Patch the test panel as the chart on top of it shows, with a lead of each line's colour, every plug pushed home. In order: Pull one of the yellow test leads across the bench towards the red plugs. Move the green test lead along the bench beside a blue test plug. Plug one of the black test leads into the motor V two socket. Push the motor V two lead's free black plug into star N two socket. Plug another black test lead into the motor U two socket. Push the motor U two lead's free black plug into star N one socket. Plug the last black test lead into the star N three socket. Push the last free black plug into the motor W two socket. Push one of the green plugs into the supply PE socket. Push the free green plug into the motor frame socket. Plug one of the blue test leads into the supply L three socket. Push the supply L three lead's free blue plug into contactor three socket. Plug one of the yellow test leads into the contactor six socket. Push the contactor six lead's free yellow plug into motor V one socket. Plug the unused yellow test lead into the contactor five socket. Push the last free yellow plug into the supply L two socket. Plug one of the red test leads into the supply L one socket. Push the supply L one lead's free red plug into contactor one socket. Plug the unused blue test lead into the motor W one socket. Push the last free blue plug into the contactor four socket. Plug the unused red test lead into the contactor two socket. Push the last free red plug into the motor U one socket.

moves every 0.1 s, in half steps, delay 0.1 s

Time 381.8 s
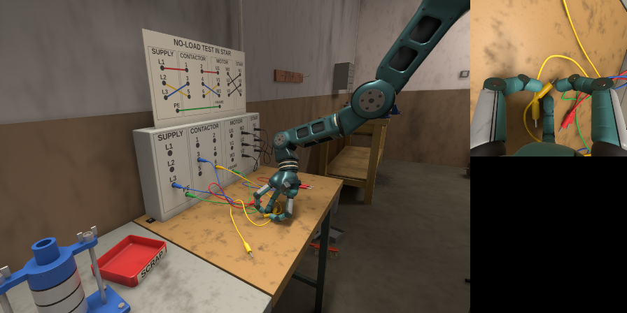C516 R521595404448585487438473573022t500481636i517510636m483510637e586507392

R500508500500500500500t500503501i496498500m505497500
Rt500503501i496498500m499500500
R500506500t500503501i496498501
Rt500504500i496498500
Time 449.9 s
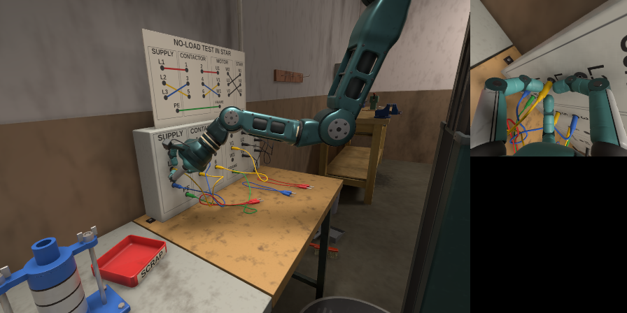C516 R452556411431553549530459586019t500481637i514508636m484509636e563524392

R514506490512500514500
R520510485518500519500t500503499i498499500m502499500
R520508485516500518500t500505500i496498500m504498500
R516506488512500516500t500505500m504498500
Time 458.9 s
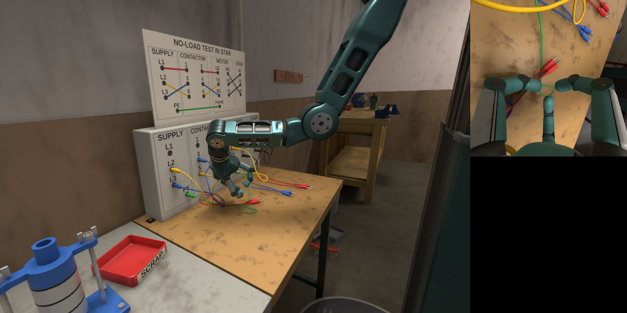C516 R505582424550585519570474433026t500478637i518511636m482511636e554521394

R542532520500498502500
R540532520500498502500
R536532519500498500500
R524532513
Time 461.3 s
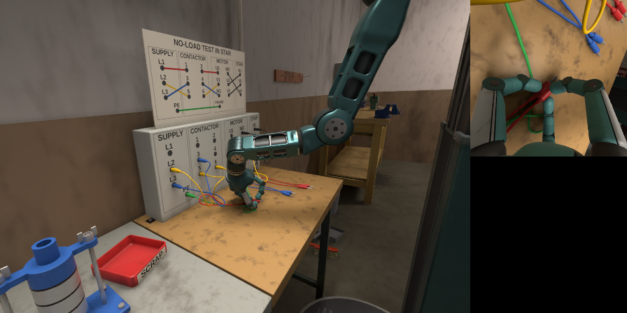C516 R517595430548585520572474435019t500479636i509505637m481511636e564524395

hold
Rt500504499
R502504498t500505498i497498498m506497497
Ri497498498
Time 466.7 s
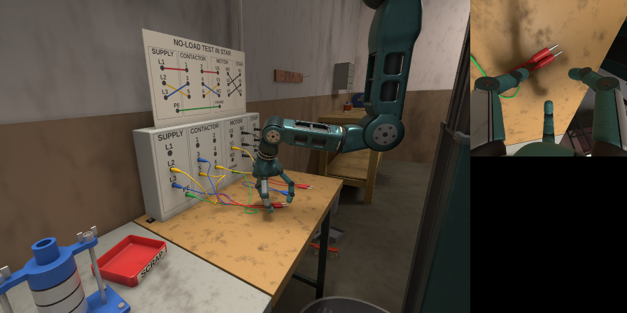C516 R530588411520597486554477419076t500454652i540523652m460523653e592528390

R500514498
R505508493
R512504484
R520504474
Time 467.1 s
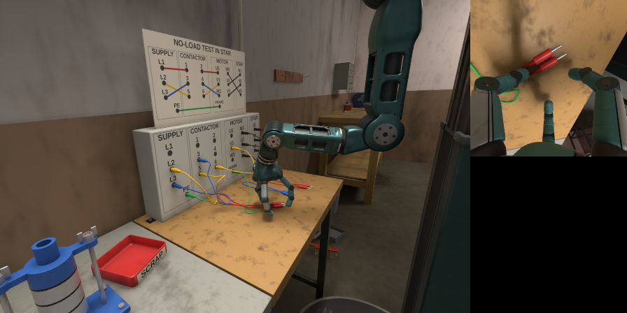C516 R530591411519597486554478419076t500454652i540523652m460523653e593528389

R524504471
R527502467
R527502465
R527502467t500500501
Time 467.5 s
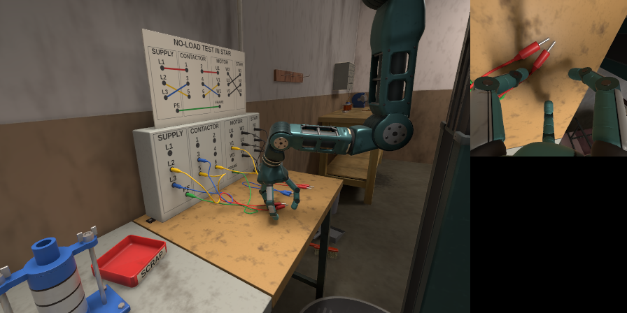C516 R534591405519597487554478419076t500453652i540523652m460523653e599527389

R524504469
R522504473
R519502478t500502500
R512492487
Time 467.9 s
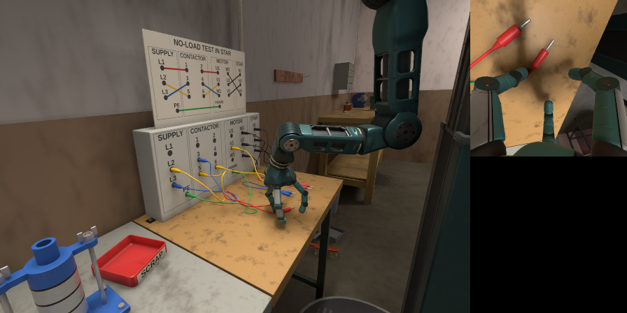C516 R538590400518597487554479419077t500452653i540523652m460523653e603527390

R505480497
R500462502
R500456502
R500468500
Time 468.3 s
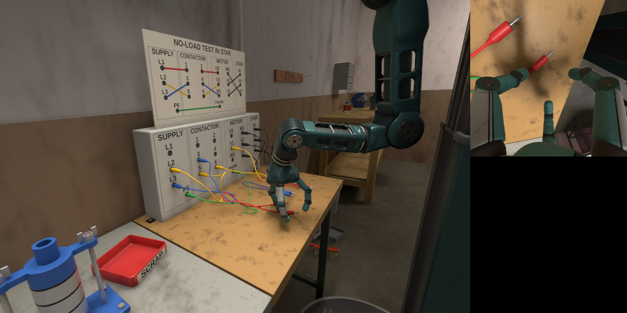C516 R539586399519597486554478419076t500454653i540523652m460523653e603527390

hold
hold
hold
hold
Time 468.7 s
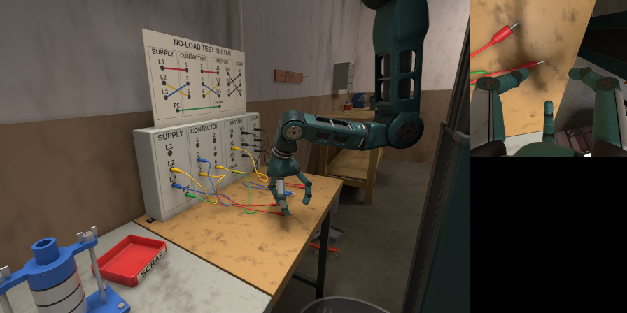C516 R539582399519597486554477419075t500454653i540523652m460523653e603527390

hold
hold
R489500507503506492500t500501500i499500500m501499500
R475498517506512485500t500507493i494497494m506497494
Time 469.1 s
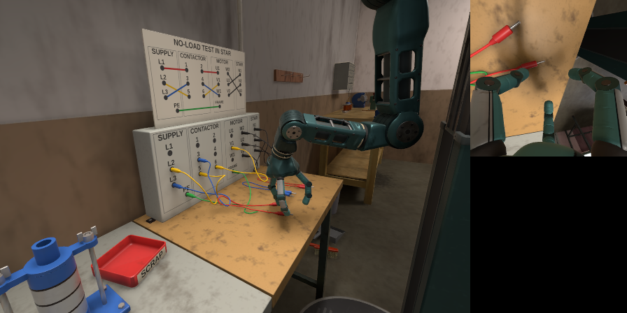C516 R539582399519597486554477419075t500454653i540523652m460523653e603527390

R458498527511520475500t500511488i490494487m510494487
R449498533513524467500t500512485i489494485m511494485
R444498537511526463500t500511490i491495490m509495490
R451498536509526465500i491495495m509495495
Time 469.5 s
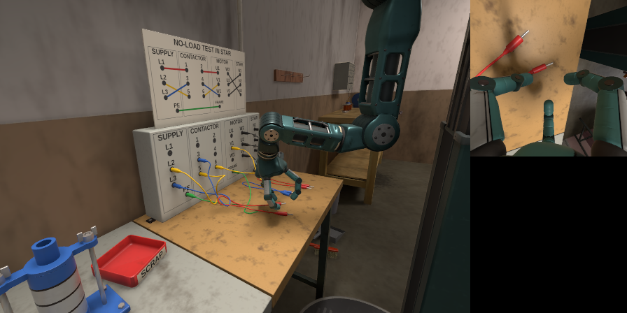C516 R532582404533594489539475411052t500465641i530517641m470517641e586528391

R464496527508520473500i491495499m509495499
R477496517505514480500t500502499i495497499m505497499
R491498509503508490500t500504500i496498500m505497500
R498500502t500506500i497498500
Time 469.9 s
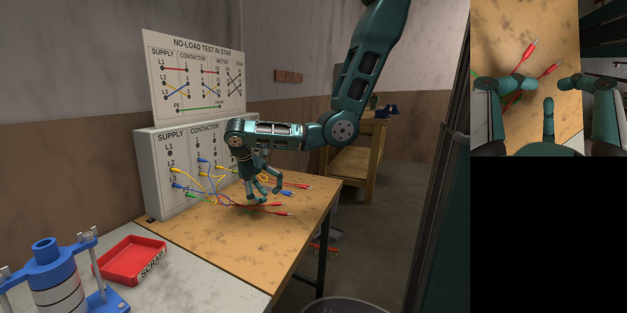C516 R525581409550586487520474406033t500472636i520512636m480512637e565525393

Rt500502500i499500500m501500500
Rt500503498i496498497m504498497
Rt500503500i499500500m501500500
Rt500502499i496498498m504498498
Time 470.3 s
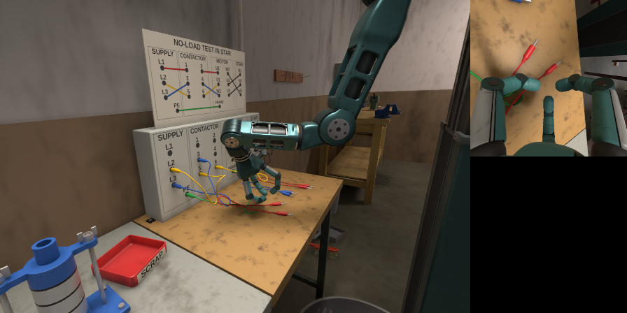C516 R524581410551585487518474405025t500477636i517510635m483510635e564524393

Rt500501501i501501501m499501501
hold
R502502500
R514512498
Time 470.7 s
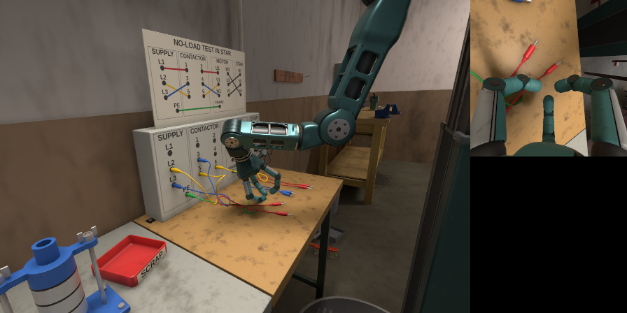C516 R524581410551585487519474405024t500479636i517510636m483510636e564524393

R529524494i500500501
R536530491
R536530491
R536528491
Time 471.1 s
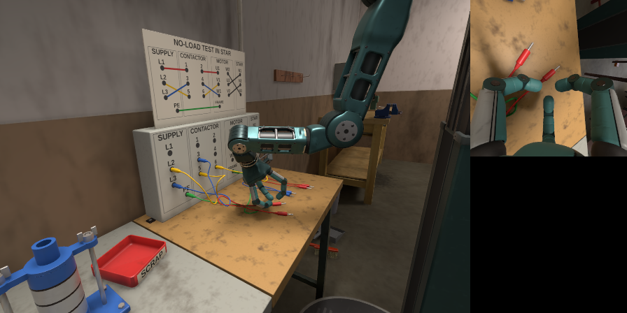C516 R531587408551585487519474405024t500479636i518510637m482510636e570526392

R536528491500502500500
R523530493
R512530498
R504524499
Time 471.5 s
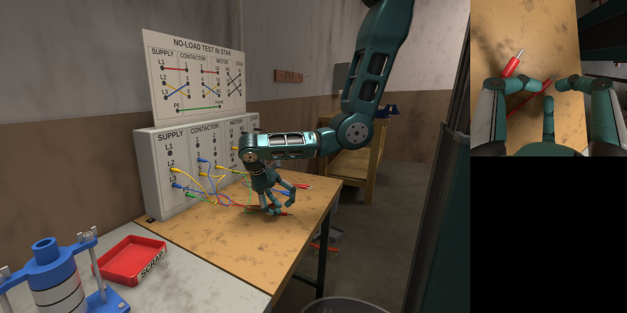C516 R536593407551585486518474405024t500479636i518510637m482510636e574527392

R502518500t500503500i497499500m502499500
R500514500t500505500i496497500m504498500
R500510500t500505500
R502508500t500504500i495497500m504498501
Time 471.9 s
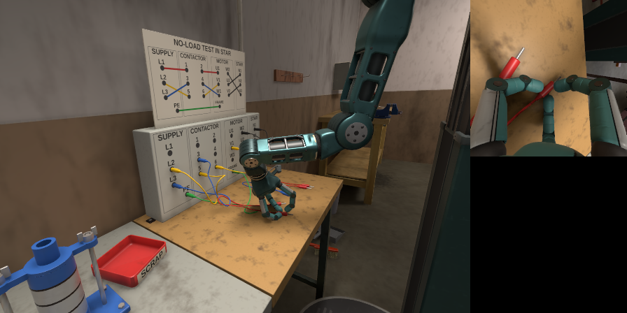C516 R536596406550585486518474405017t500483636i514508637m485509636e574527392

Rt500504500i495497500m503498501
Rt500504500m503498501
Rt500499500i499499500m500500499
Rt500501498i497498498m503498498
Rt500502497i496498497m504498496
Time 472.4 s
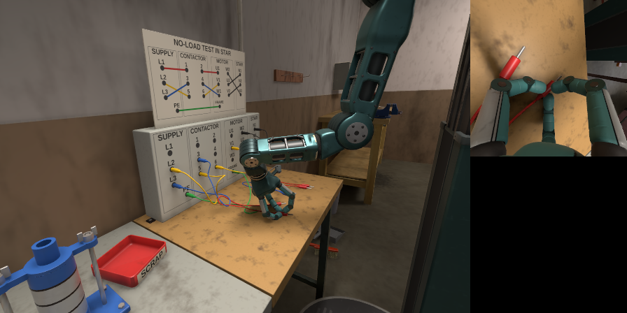C516 R536596406550586486518474405012t500486637i512507637m487508637e574527392

Rm504498498
Rm504497497
R504504501t500503498i498499500m505497497
R504498501t500504498i498499500
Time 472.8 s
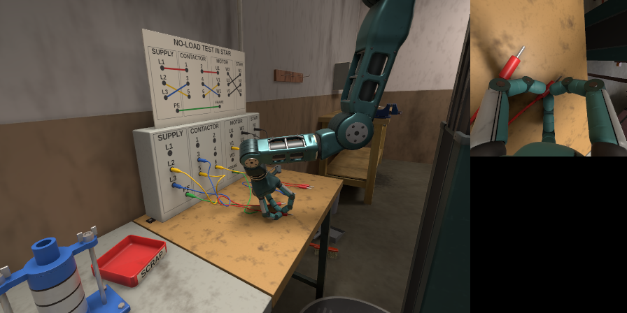C516 R536596406550586486518474405010t500486636i509505634m487507635e574527392

R504490501t500505497i498499500m506496496
R502480500m506496496
R500470500t500503498i501500502m504497497
R494456501500506500500m504497497
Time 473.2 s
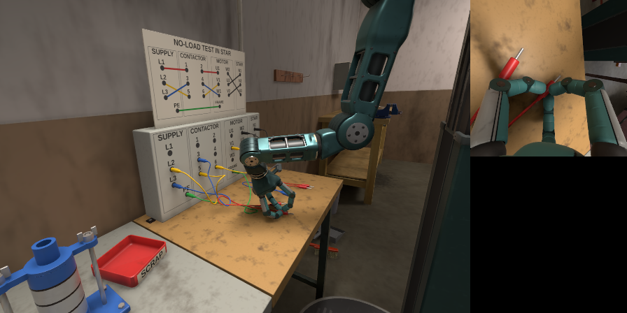C516 R536594406550585486518474405009t500486636i508505634m487507636e575527392

R488446500499514504500m504496497
R478440499501524522500m504496497
R472442498502532543500m504496496
R466446497501540553500m504496496
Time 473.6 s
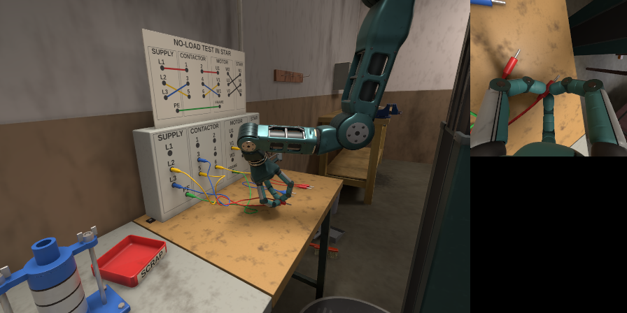C516 R533584406543588482511475404009t500486636i509505635m487507636e576527392

R462452499497544552500t500504497i499500500m505495496
R458456498491548547500m506495495
R456462498488552545500i498499499m506494495
R456466498482556540500t500503498i501500501m504496497
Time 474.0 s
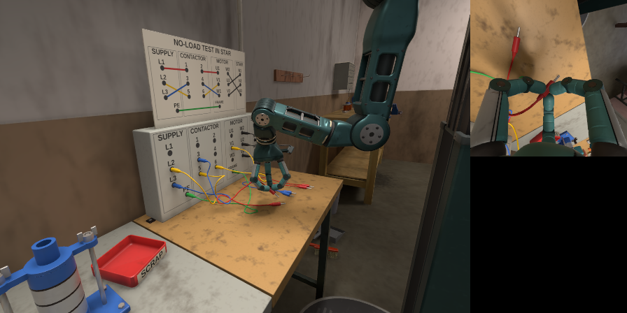C516 R525573406502596474490474404009t500486636i509505635m487507636e585528391

R460470497479556535500m504495496
R462472497474558531500t500503497m504495496
R464476497470558528500m504495496
R464478499466558524500m504495496
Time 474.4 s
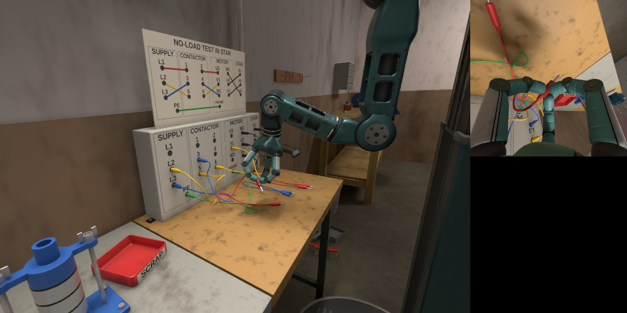C516 R515567405465588467463455419009t500486636i509505635m487507636e588528390

R466480497465558519500m504495496
R466480497461558517500m504495496
R468482498460556513500m504495496
R468484498456556510500m504495496
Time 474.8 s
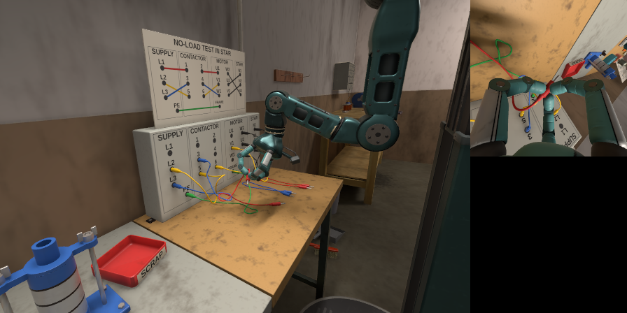C516 R507562404439572467444432453010t500486636i510506636m487507636e590528390

R468484498455556506500m504495496
R468484498453554504500m504495496
R466482497454552500500m504495496
R464482499452552495500m504495496
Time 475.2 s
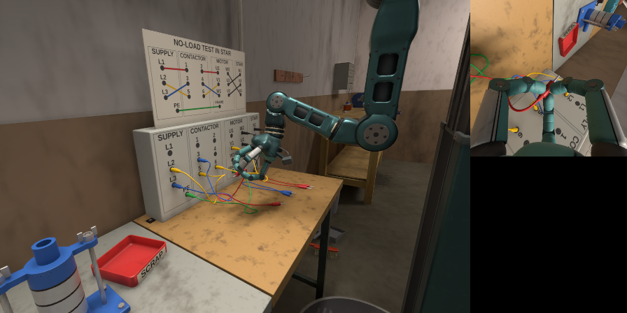C516 R499558404423558475439421507010t500486635i510506636m488507636e589528390

R462480499450550493500t500504497m505495495
R458480498451550489500t500505497i499499500m505494495
R454478498452550483500i498499499m506494495
R446474499455550478500m506494495
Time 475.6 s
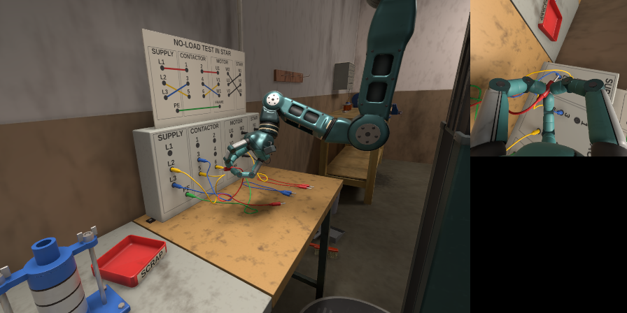C516 R491553404419556485445436554010t500486635i510506636m488507635e583528393

R437472499459550474500m506494495
R428470498470550468500i499499500m506494495
R425470500481552465500t500504497i501500501m505494495
R425472500490558470500i501500501m504495496
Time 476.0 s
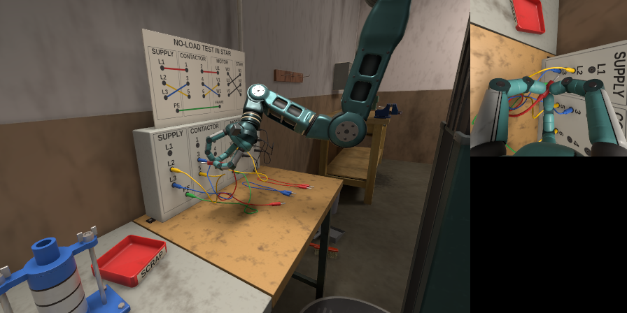C516 R480549404426567494458460582009t500486635i509505635m488507635e572526397

R431478501497564481500t500503498m504495497
R437482503499568492500m504495496
R443486506500568498500t500504498i499499500m505495496
R450494511500554502500t500505497i498499499m505494495
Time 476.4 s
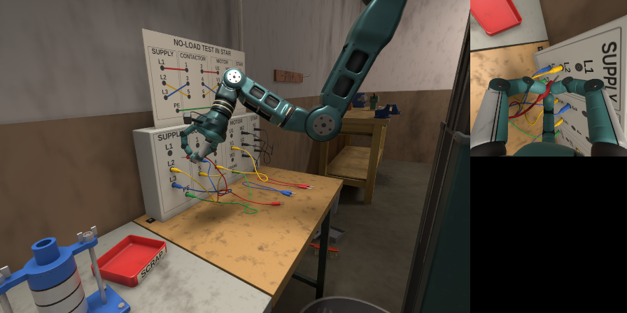C516 R465544405440578521492469595010t500486635i510506636m488507636e557522397

R460500515502536502500i498498499m506494495
R476504511502518502500m506494495
Rt500504497i500499500m505494495
Rt500503498i501500501m504495497
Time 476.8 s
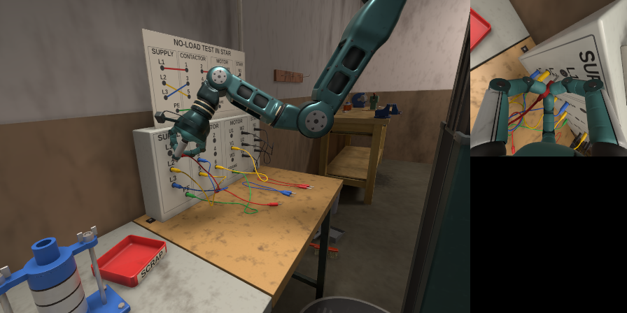C516 R457544407448577537519468593009t500486636i509505636m488507636e551519395

Rm504495496
Rm504495496
Rm504495496
R500500502m504495496
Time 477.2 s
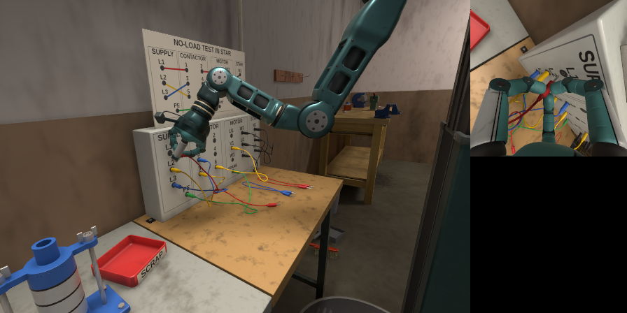C516 R457544407448577538520468593010t500486636i510506636m488507636e551519395

Rm504495496
Rm504495496
R498498502503504508500m504495496
R495498503506506515500m504495496
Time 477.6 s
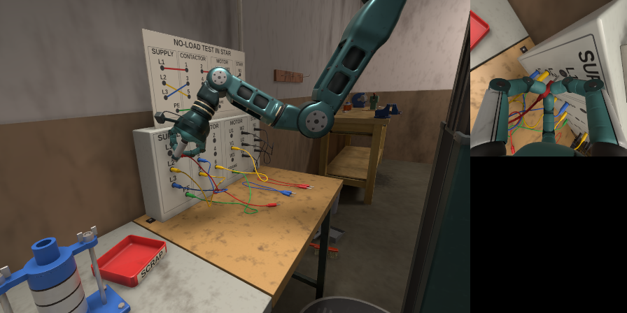C516 R457544407448577537520468593010t500486636i510506636m488507636e551519395

R497500504506504513500m504495496
R495498503i500499500m504495496
R495500503i500499500m504495496
R493500505i500499500m504495496
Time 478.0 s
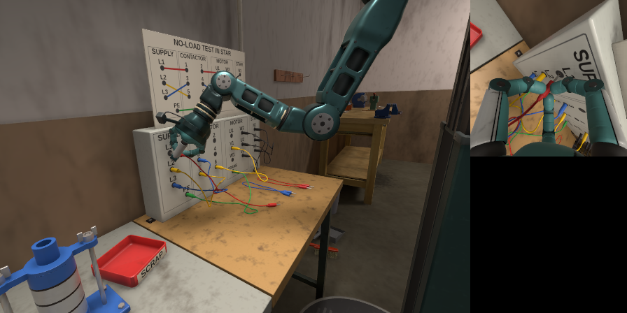C516 R456543408443571541525467591010t500486636i510506636m488507636e554521394

R495500505i500499500m504495496
R495498503i500499500m504495496
Ri500499500m504495496
Ri500499500m504495497
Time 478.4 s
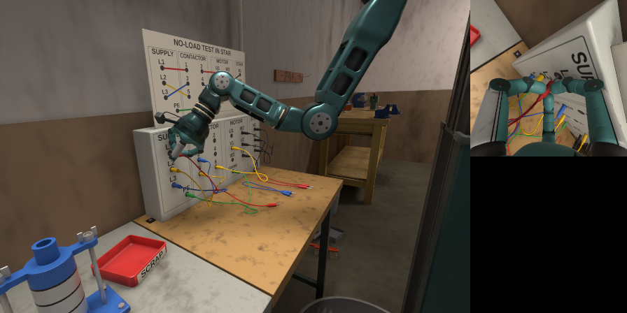C516 R455543409443571541525467591010t500486636i510506636m488507636e553520394

R500500500i500499500m504495497
Ri500499500m504495497
Ri500499500m504495496
Ri500499500m504495496
Ri500499500m504495496
Rt500504497i499498499m505495495
R498498500498504498500t500507495i494495495m509492492
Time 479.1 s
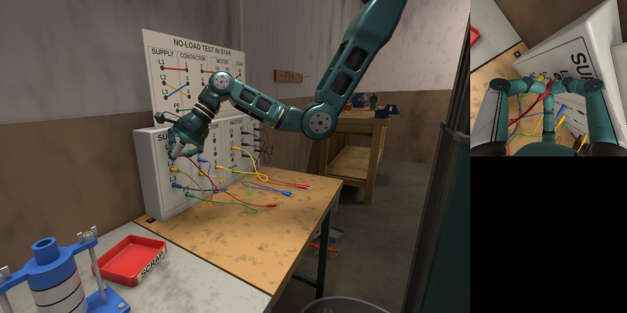C516 R455543409443571541525467591010t500486636i510506636m488507636e553520394

R498498502498506498500t500510493i490493492m512490489
R498498502503504506500i492494493m512490489
R500500500512502516500i495496498m512489489
R502500500517502523500i498498501m512489488
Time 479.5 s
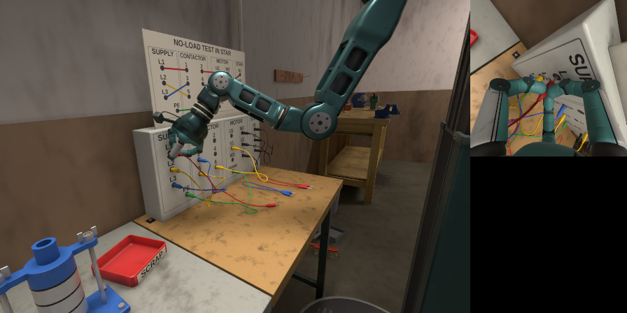C516 R454543409442568545528465589005t500486636i504503630m488507636e555521394

R502498500517500525500i500499503m512489487
R500498500517500525500t500510492i501499504m512488487
R500498500513500520500i501499503m513488486
R500500502505500507500t500511491i499498501m513488486
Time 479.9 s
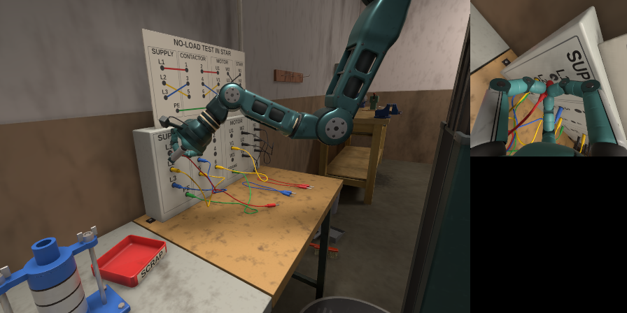C516 R454542409433554551534461585007t500486636i506504634m488507636e561523392

R498500502497500494500i498498499m512488486
R498500502495500491500i498498499m513488486
Rt499512490i496497498m514487484
R500502502498500500500t499514488i494496496m516486482
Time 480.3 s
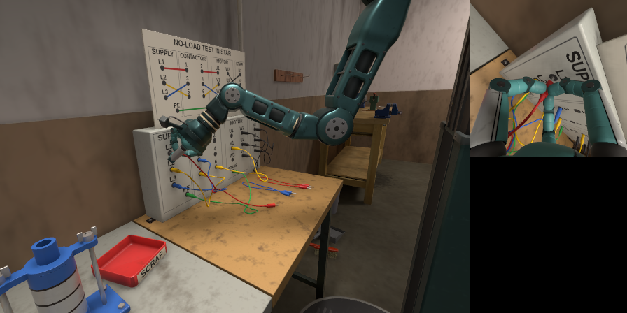C516 R454542409434555551533461586007t500486636i506504634m488507636e561524392

Rt499512490i497497499m514487484
Rt499514488i495496497m516486482
Rt499511491i499498501m513487486
Rt499513489i498497499m515486483
Rt499515488i495496498m517485481
R500504502i496496498m516485481
R498504502t499514488i496497499m516485481
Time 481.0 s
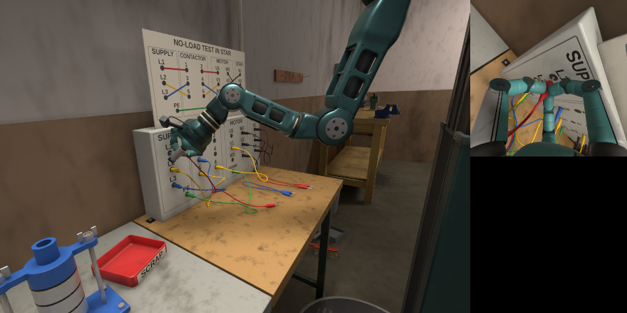C516 R454542409434555551533461586007t500486636i506504634m488507636e561524392

Rt499515487i495496498m517485480
Rt499515487i496496499m517484480
R495502503t499517485i493495497m519483477
R495502505t499519483i491494495m521483474
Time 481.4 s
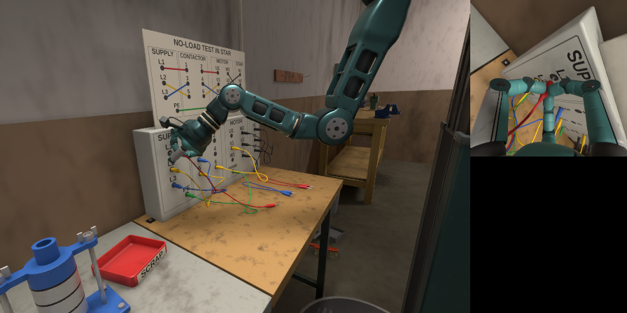C516 R454543409434555551533461586007t500486636i506504634m488507636e561524392

R493502507t499519482i490493494m522482472
R493502507t499519482i490493495m522482472
R491500509t499519482i491493495m522482472
R491500509t499519482i491494495m522482471
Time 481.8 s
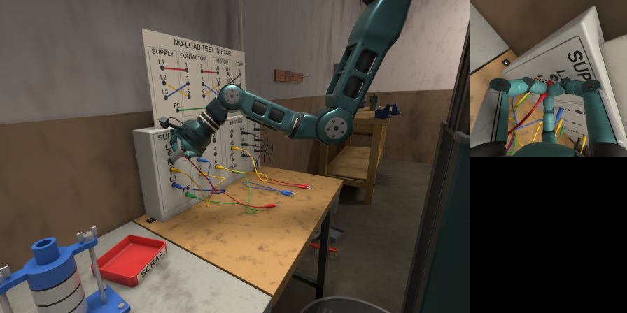C516 R454543409434555550533461586007t500487636i507504633m488507636e561523392

R489500509t499518483i491494496m522482472
Rt499519482i491494496m522482471
Rt499519481i492494496m522482471
Rt499519482i492494497m522482471
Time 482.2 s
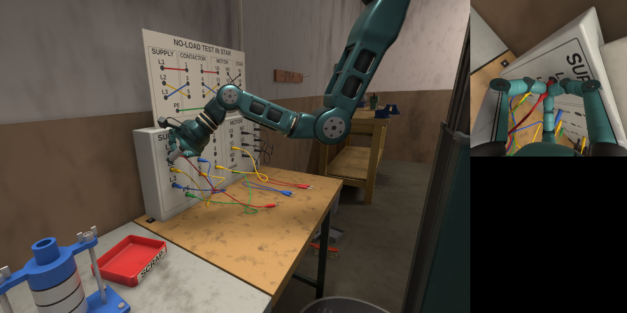C516 R453543410434555550533461586007t500487636i507504633m488507636e560523392

Rt499519482i492494497m522481471
Rt499519482i492494497m522481470
Rt499519481i493495497m522481470
R498500502t499519482i493495498m522481470
Rt499519482i493495498m522481470
Rt499519481i493495498m522481469
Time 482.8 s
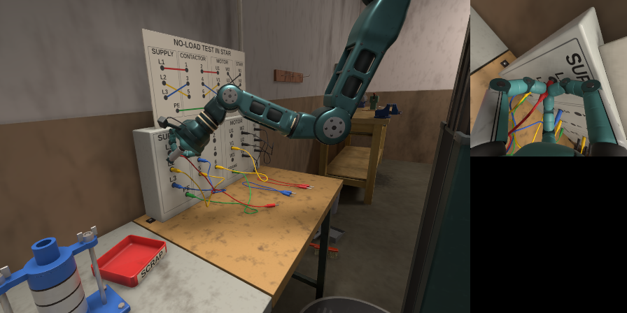C516 R453543410434555551533461586007t500487636i507504634m488507636e560523392

Rt499519481i494495498m522481469
R500500500t499519481i494495499m522481469
Rt499519481i494495499m522481469
Rt499519481i494496499m522481469
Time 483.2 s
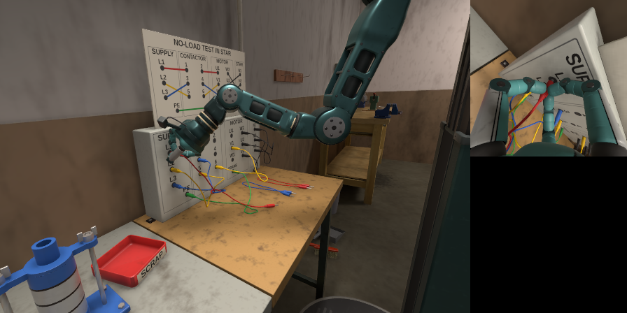C516 R453543410434555551534461586007t500487636i507504634m488507636e560523392

Rt499519481i495496499m522481469
Rt499519483i495496500m522482470
R500502502t500510492i497498500m513490488
Rt500499500i499500500m501500500
Ri501500500m499500500
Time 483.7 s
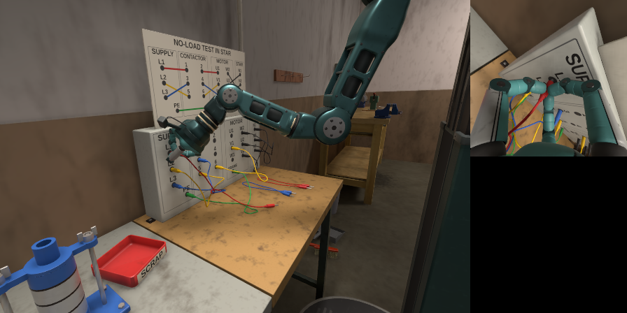C516 R453543410434555551533461586007t500487636i506504634m488507636e560523392

Rt500498500i502501500m498501500
R498500502t500498499i503502500m498501499
Rt500496500i504502501m497502500
Rt500496500i503502500m497502500
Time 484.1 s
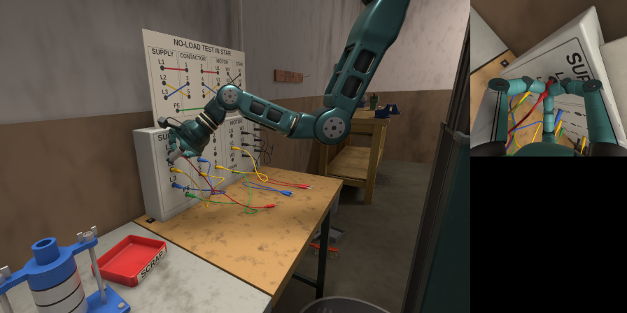C516 R453543411434555551533461586011t500484636i508505634m486508636e560523392

Rt500498500i505503501
Ri505503501m500500501
Rt500501500i504502502m501500500
R502500500502500500500
